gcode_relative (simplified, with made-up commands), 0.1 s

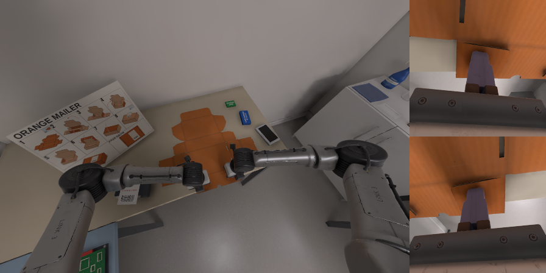R 379 -168 20, -1 9 -100, 12 -99 -9, 0. L 359 -11 19, 2 -13 -99, 12 -98 13, 0. Base. Head -9 60. Camera 226 -11 680, 49 -8 -87, -16 -99 0

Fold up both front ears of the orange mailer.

T1 G91 G1 X0.0 Y0.0 Z0.0 A0.0 B0.0 C0.0 S0.5
